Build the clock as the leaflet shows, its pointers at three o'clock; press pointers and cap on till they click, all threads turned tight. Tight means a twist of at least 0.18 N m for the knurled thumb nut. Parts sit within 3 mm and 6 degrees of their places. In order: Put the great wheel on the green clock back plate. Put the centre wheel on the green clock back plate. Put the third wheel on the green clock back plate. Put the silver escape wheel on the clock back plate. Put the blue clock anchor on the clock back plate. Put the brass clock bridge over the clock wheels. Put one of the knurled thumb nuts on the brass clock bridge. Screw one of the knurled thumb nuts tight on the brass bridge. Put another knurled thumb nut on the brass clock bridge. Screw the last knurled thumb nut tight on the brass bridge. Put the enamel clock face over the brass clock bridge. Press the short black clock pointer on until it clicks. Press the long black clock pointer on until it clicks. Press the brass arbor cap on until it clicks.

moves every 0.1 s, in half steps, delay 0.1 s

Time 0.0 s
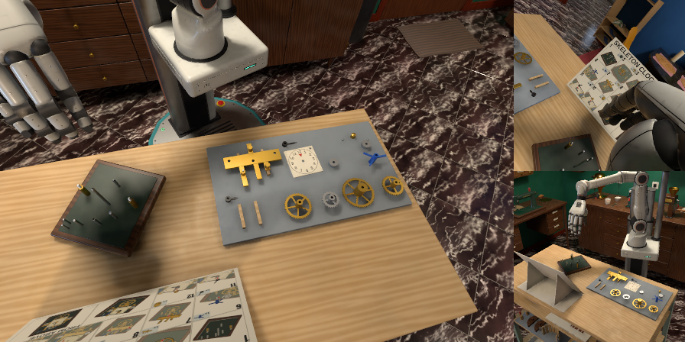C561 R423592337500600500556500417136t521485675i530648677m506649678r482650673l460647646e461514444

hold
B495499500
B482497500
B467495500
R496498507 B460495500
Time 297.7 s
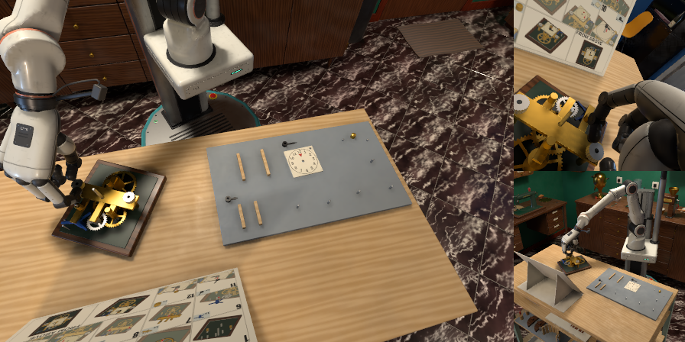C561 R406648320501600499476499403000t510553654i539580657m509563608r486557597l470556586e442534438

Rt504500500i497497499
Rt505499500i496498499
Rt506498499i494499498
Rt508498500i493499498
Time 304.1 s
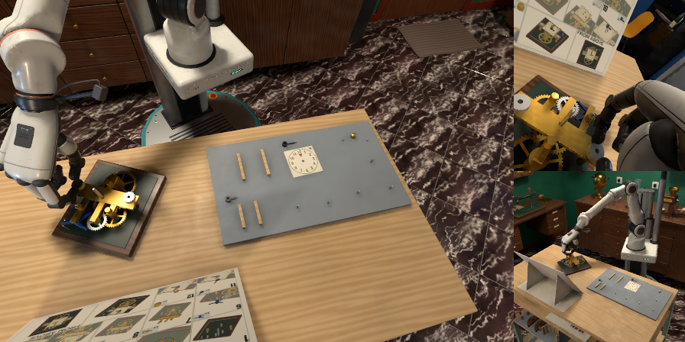C561 R405648320500600499476499403006t517547655i530584657m509563608r486557597l470556586e442534438

Rt509502499i495498499
Rt507503499
Rt504497500i498503501
Rt502494500i499506501
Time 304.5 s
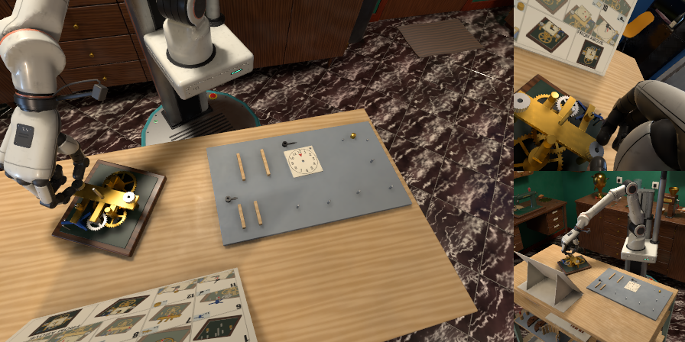C561 R406648320501600499476499403009t523544654i526586657m509563608r486557597l470556586e442534438

Ri500506500
Rt495497500i505503500
Rt488501500i511498500
Rt485506500i514494500
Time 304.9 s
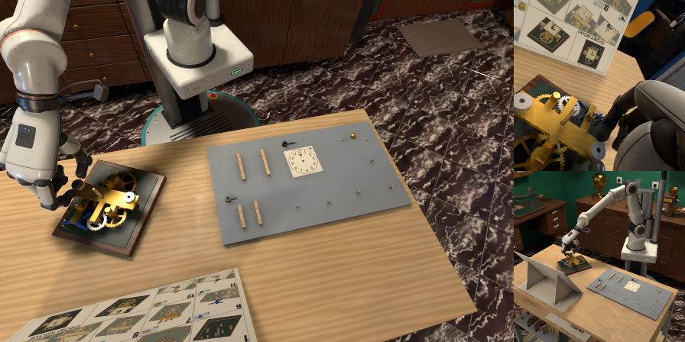C561 R406648320500600499476499403015t518540655i532590657m509563608r486557597l470556586e443534438

Rt487507500i510493500
Rt495507500i504494500
Rt502507499i500495499
Rt505507499i497494499
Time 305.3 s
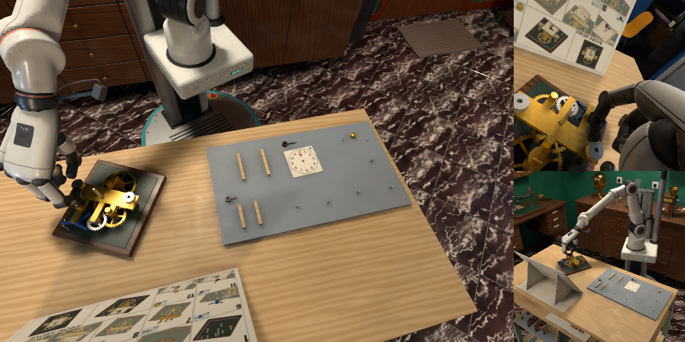C561 R405648320501600499476499403001t507550655i540581657m509563608r486557597l470556586e442534438

Rt505504500
Rt504501500i497497499
Rt505500499i496498498
Rt506499499i495499498
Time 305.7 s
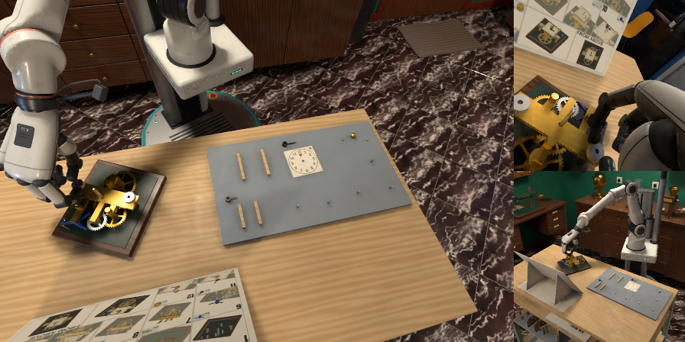C561 R406648320500600499476499403000t511551654i537581657m509563608r486557597l470556586e442534438

Rt507499499i494499498
Rt509499499i494499498
Rt510500499i494499498
Rt509501499i494498499
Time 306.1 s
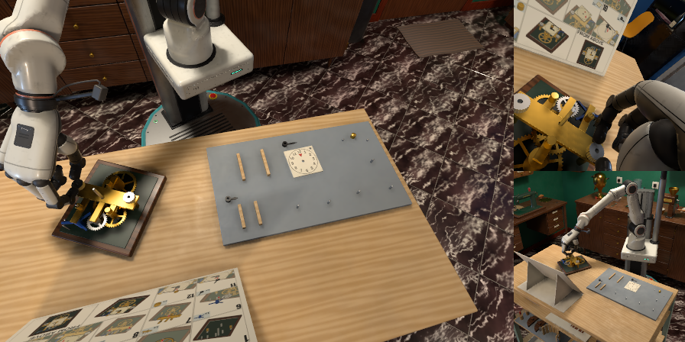C561 R405648320500600499476499403006t518547654i529584656m509563608r486557597l470556586e442534438

Rt508502499i495497499
Rt505498501i497502501
Rt503495500i499505500
Rt502494500i500506500
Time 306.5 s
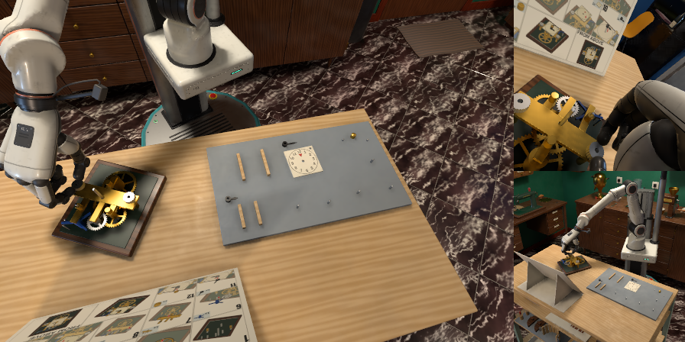C561 R406648320501600499476499403010t523544655i525587657m509563608r486557597l470556586e442534438

Rt497496500i503504500
Rt491500500i509500500
Rt485504500i513496500
Rt486507500i512493500
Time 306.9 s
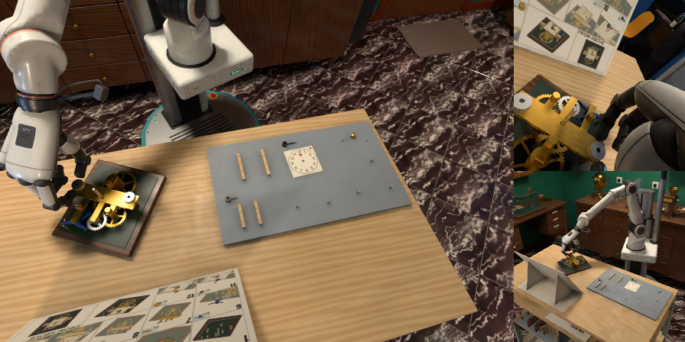C561 R406648320500600499476499403011t511543655i537587657m509563608r486557597l470556586e443534438

Rt492507500i506493500
Rt499507500i501494500
Rt504507499i498495499
Rt505506499i496494499
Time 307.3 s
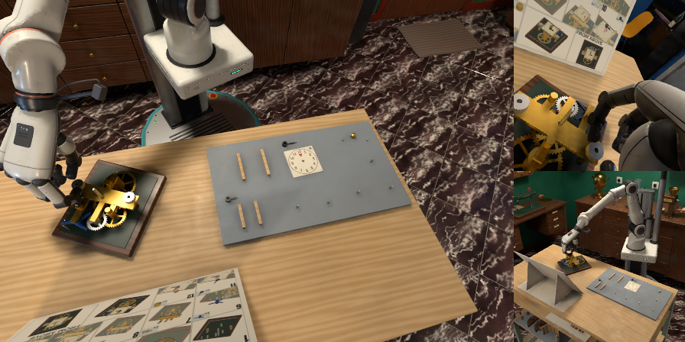C561 R405648320501600499476499403000t508551654i540580657m509563608r486557597l470556586e442534438

Rt505503500i497496499
Rt504500500i497498499
Rt505499499i496499498
Rt507498499i495499498
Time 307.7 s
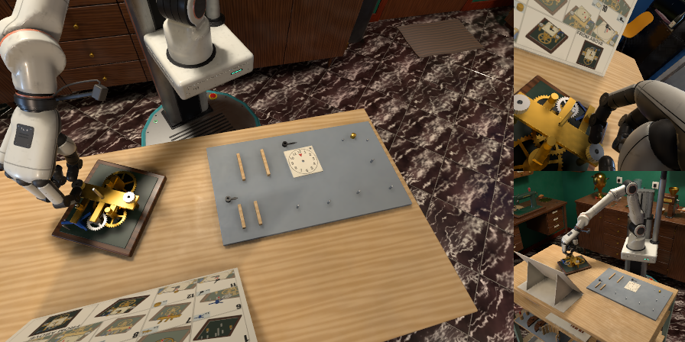C561 R406648320500600499476499403000t511551654i536581657m509563608r486557597l470556586e442534438

Rt508498499i494499498
Rt510499500i494499499
Rt510500500i494499499
Rt510501499i495498499
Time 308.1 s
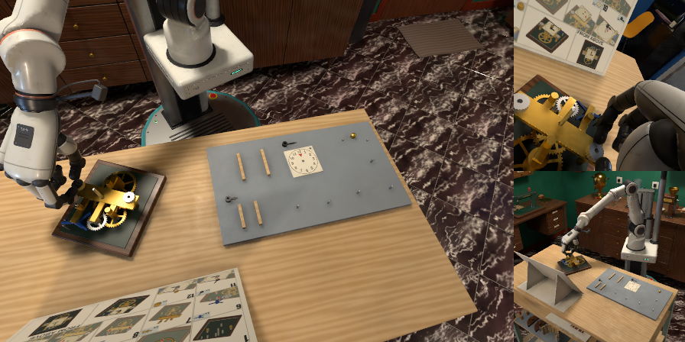C561 R405648320500600499476499403005t518547655i528584656m509563608r486557597l470556586e442534438

Rt509502499
R504502501t505496500i498504501
Rt503493501i499507501
Rt500494500i500506500
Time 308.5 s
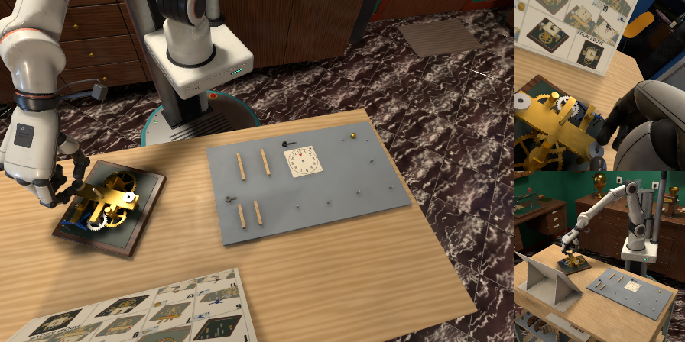C561 R406649320501600499476499403014t524541655i525589657m509563608r486557597l470556586e442534438

Rt493498500i506502500
Rt487503500i512497500
Rt485507500i514494500
Rt490508500i509493500
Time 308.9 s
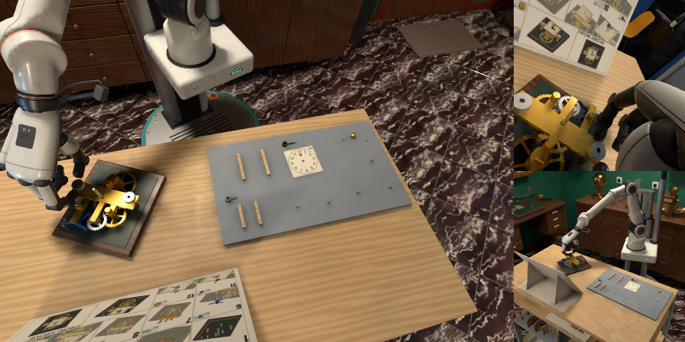C561 R406648320500600499476499403010t510543655i538586657m509563608r486557597l470556586e442534438

R501498501t497507500i503495500
Rt503506499i499495499
Rt505506499i497494499
Rt505504500i497496499
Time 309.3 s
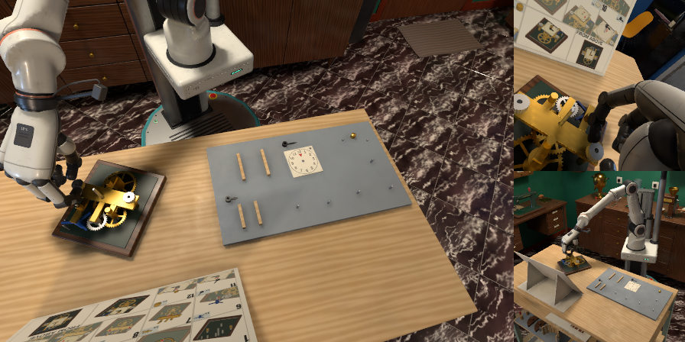C561 R406648320501600499476499403000t510552654i539579657m509563608r486557597l470556586e442534438

Rt504501500i497498499
Rt505500500i496499499
Rt506499499i495499498
Rt508499499i494499498
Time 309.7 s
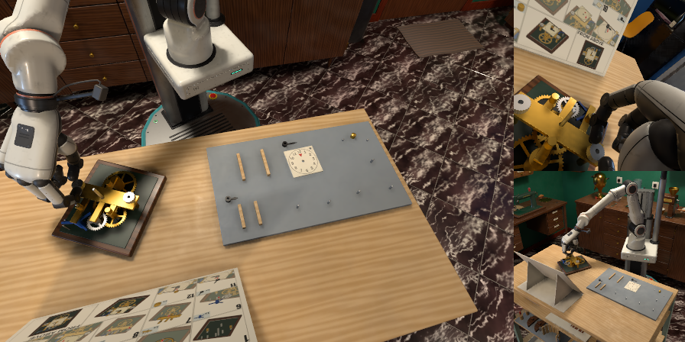C561 R406648320500600499476499403002t512550654i535582657m509563608r486557597l470556586e443534438

Rt509499499i494499498
Rt510500499i494498499
R500500503t509502499i494498499
Rt509503499
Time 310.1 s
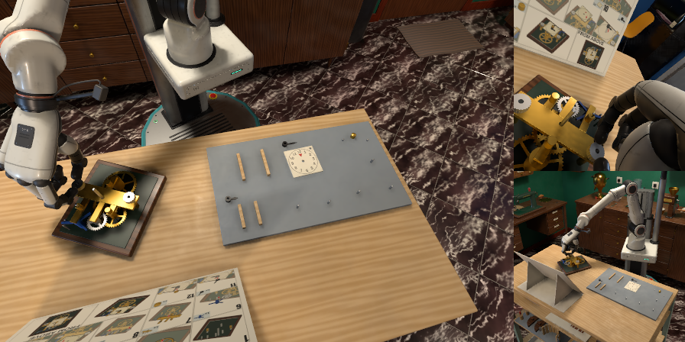C561 R405648320500600499476499403006t520546655i527584657m509563608r486557597l470556586e442534438

Rt505497500i497502500
Rt503494500i499506500
Rt502494500i500506500
Rt496497500i504504500
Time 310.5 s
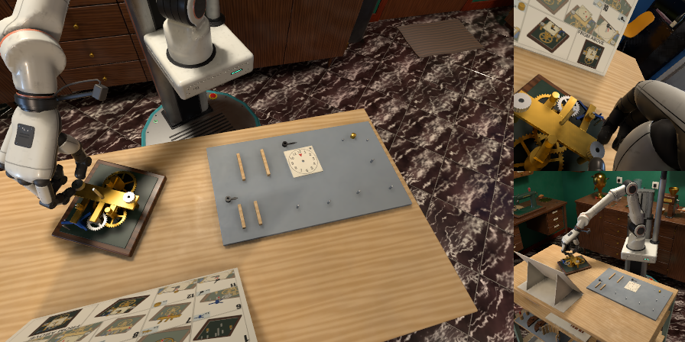C561 R406648320501600499476499403015t524540654i526590657m509563608r486557597l470556586e442534438

Rt490501500i510499500
Rt485505500i514495500
Rt486507500i511493500
Rt493507500i505494500
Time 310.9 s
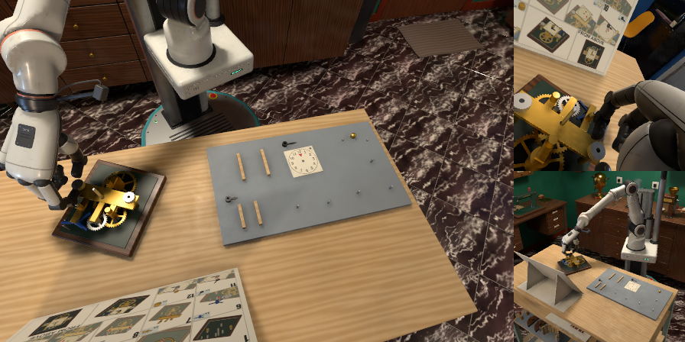C561 R405648320500600499476499403008t508545654i539584656m509563608r486557597l470556586e442534438

Rt500507500i500495500
Rt505507499i497495499
Rt506505499i497495499
R501500501i497497499
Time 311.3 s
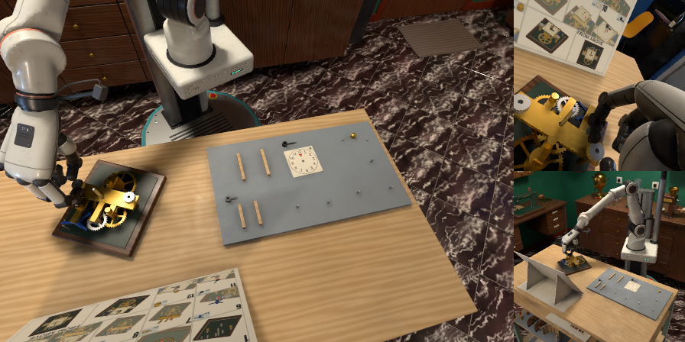C561 R406648320501600499476499403000t510553654i539579656m509563608r486557597l470556586e443534438

Rt504500500i497498499
Rt506499500i496499499
Rt508499499i495499498
Rt510498499i494499498
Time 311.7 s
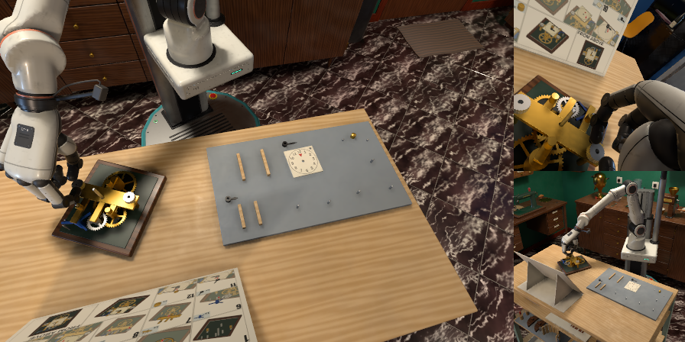C561 R406648320500600499476499403001t511550654i534582656m509563608r486557597l470556586e442534438

Rt511498499i493499498
Rt512500499i494499499
Rt511501500i495499500
Rt505496501i496504502
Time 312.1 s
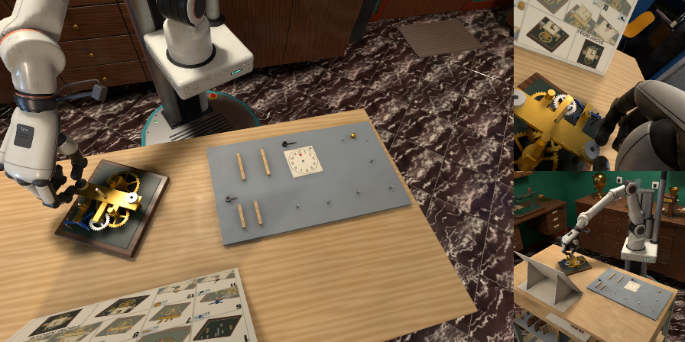C561 R405648320500600499476499403004t521547654i527582655m509563608r486557597l470556586e442534438

Rt503494501i498507502
Rt501493500i499508501
Rt498495500i502505500
Rt492499500i507501500
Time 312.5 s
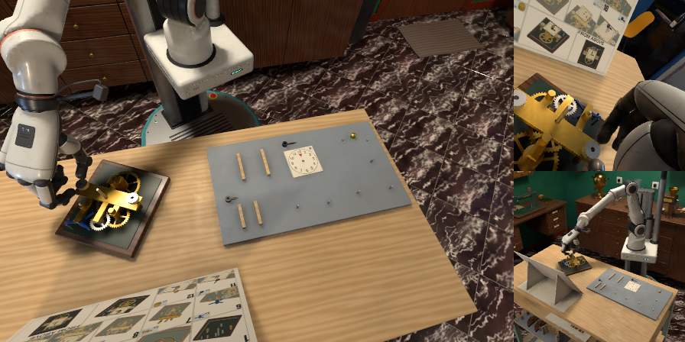C561 R406648320500600499476499403015t523540655i526590657m509563608r486557597l470556586e443534438

Rt487504500i513497500
Rt486507500i514494500
Rt491507500i508494500
Rt497507500i501494499
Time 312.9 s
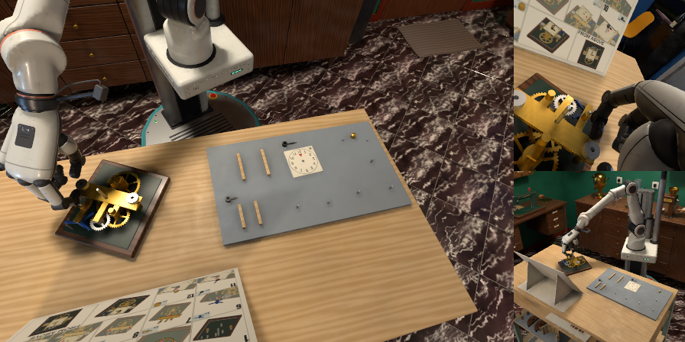C561 R406648320500600499476499403007t507546655i542584657m509563608r486557597l470556586e443534438

Rt503507499i497493498
Rt505507499i496493498
Rt505503500i496495499
Rt503501500
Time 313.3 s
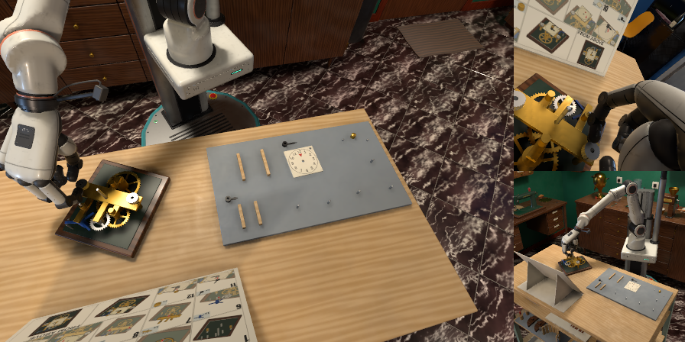C561 R406648320500600499476499403000t511554654i539580657m509563608r486557597l470556586e443534438

Rt502499500i497497498
Rt502499500i497497498
Rt502498500i496498498
Rt502498500i496498498
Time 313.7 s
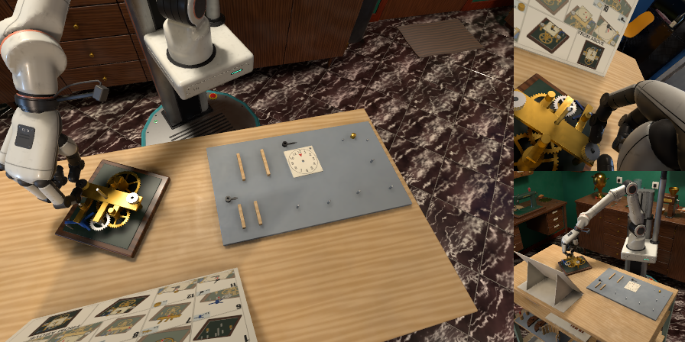C561 R406648320500600499476499403000t514553654i537581657m509563608r486557597l470556586e443534438

Rt503498499
Ri498498499
Rt502499500i498499499
Rt497495501i500504500
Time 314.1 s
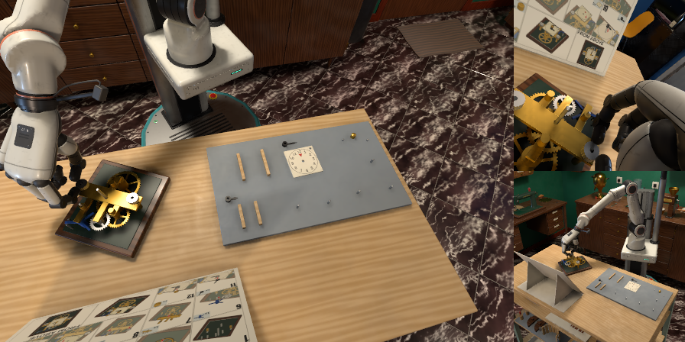C561 R406648320500600499476499403000t517551653i533581656m509563608r486557597l470556586e442534438

Rt496492501i502506500
Rt496493501i503506501
Rt496497501i504502501
Rt495501500i505498500
